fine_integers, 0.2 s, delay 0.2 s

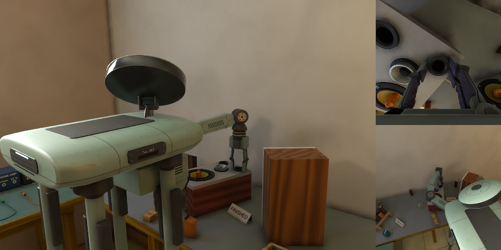R 748 61 173, -6 -2 -100, 28 -96 0, 47. Base. Camera -483 -776 701, 71 67 -21, 68 -73 -3
74847,6136,17315,30954,4481,-1053,4743,0,0,0

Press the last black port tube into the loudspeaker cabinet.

74811,6167,16960,30944,4478,-1016,5963,-8,9,-1
